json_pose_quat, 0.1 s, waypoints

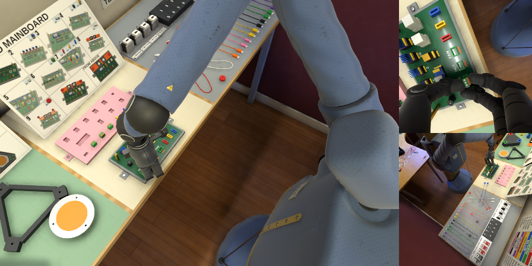R 577 99 765, 6 -7 -100, -91 41 -9, 0, tips 0 -11 158, 15 14 160, -15 1 156. Base. Camera 233 352 1618, 27 -44 -85, -83 -56 3
{"arm": {"position": [0.577, 0.099, 0.765], "rotation": [0.006, -0.540, 0.841, -0.048], "gripper": 0.000, "thumb": [0.000, -0.011, 0.158], "index": [0.015, 0.014, 0.160], "middle": [-0.015, 0.001, 0.156]}, "base": [0.000, 0.000, 0.000]}

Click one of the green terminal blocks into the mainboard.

{"arm": {"rotation": [0.008, -0.543, 0.839, -0.042], "gripper": 0.009, "thumb": [0.000, -0.019, 0.158], "index": [0.015, 0.021, 0.159], "middle": [-0.015, 0.011, 0.157]}}
